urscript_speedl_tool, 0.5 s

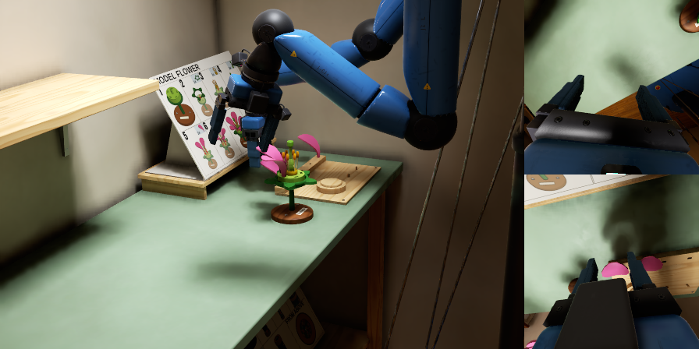R -27 584 1747, 2 100 -2, 45 1 89, 56. L -60 387 1279, -32 94 11, 91 28 30, 94. Base. Camera 665, -1 34 94, 100 4 0

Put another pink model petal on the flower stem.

speedl(in_tool([-0.022, 0.000, 0.018, 0.00, 0.02, 0.00]), a=5) # right
rq_move(212) # right
speedl(in_tool([0.000, 0.000, 0.000, 0.00, 0.00, 0.00]), a=5) # left
rq_move(0) # left
set_base([0.000, 0.000, 0.000])
